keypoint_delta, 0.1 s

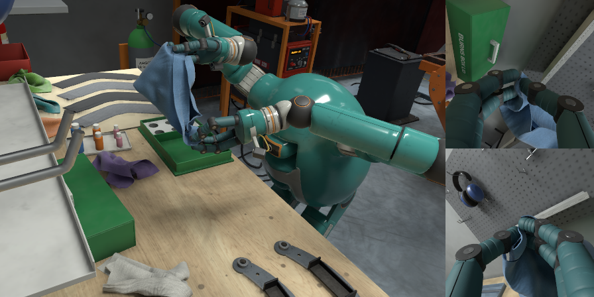R -81 223 768, -65 -17 -74, -70 50 50, 0, tips 0 -6 143, 12 7 145, -12 8 145. L -26 387 689, -95 24 -21, -12 -87 -47, 0, tips 0 6 143, 12 -9 146, -12 -9 145. Base. Camera 654, 4 51 86, 100 -7 0

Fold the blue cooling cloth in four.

R501499500499503499498498502t500508497i500494497m500494497 L501500496499508510500507512t500492496i500507497m500506498
